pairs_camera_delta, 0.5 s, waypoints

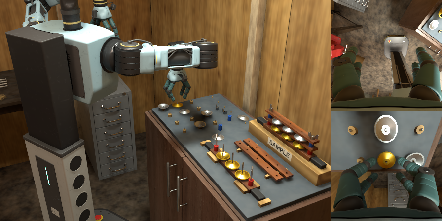R 53 -68 1700, 3 88 47, -91 21 -34, 40, tips 19 -28 131, 19 29 131, -19 28 131, -19 -28 131. L -276 -332 1660, 2 88 48, 81 27 -52, 112, tips 19 66 131, 19 -66 131, -19 -66 131, -19 66 131. Base. Camera 831, -2 -88 -48

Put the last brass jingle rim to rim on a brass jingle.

R: position x=+2 y=+32 z=+17 rotation rx=+0.4 ry=+0.0 rz=-0.1 thumb thumb_x=+0 thumb_y=+0 thumb_z=+0 index index_x=+0 index_y=+0 index_z=+0 middle middle_x=+0 middle_y=+0 middle_z=+0 ring ring_x=+0 ring_y=+0 ring_z=+0 | L: position x=+0 y=+0 z=+0 | base forward=+0 left=+0 turn_left=+0.0
